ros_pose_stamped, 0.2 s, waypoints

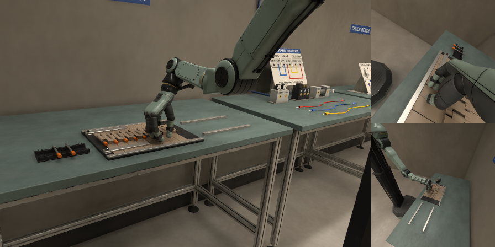R 587 -120 39, -19 -12 -97, 25 95 -17, 19, tips 20 37 148, 31 75 150, 9 75 149, -13 48 79. Camera -80 638 403, 57 -76 -30, -79 -62 7
pose: {position: {x: 0.5870, y: -0.1200, z: 0.0387}, orientation: {x: -0.135, y: -0.984, z: 0.074, w: 0.086}}
gripper: {position: 0.0188}
thumb: {thumb_x: 0.0200, thumb_y: 0.0374, thumb_z: 0.1483}
index: {index_x: 0.0311, index_y: 0.0753, index_z: 0.1499}
middle: {middle_x: 0.0085, middle_y: 0.0754, middle_z: 0.1495}
ring: {ring_x: -0.0133, ring_y: 0.0482, ring_z: 0.0792}

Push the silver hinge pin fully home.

pose: {position: {x: 0.6079, y: -0.1264, z: 0.0398}, orientation: {x: -0.136, y: -0.985, z: 0.075, w: 0.082}}
gripper: {position: 0.0190}
thumb: {thumb_x: 0.0200, thumb_y: 0.0373, thumb_z: 0.1483}
index: {index_x: 0.0311, index_y: 0.0747, index_z: 0.1499}
middle: {middle_x: 0.0085, middle_y: 0.0748, middle_z: 0.1495}
ring: {ring_x: -0.0133, ring_y: 0.0485, ring_z: 0.0790}
